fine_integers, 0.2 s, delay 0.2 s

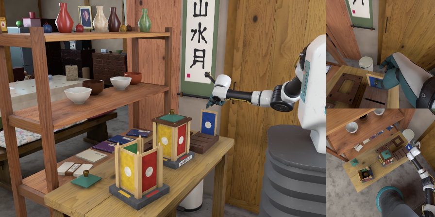R 434 -723 209, 50 -17 -85, -32 -95 0, 23, tips 15 21 124, 15 73 126, 6 44 74, -10 40 66, -21 39 59. Base. Camera 196 871 640, 30 -91 -27, -95 -31 1
43437,-72274,20884,28948,-4693,8348,2257,1493,2052,12436,1502,7262,12581,643,4355,7372,-977,4001,6581,-2098,3898,5946,0,0,0

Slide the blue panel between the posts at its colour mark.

45410,-72816,17617,28911,-4828,8335,1138,1498,2721,12436,1498,6206,12582,642,4357,7385,-983,3992,6582,-2065,3897,5940,-2,-3,0
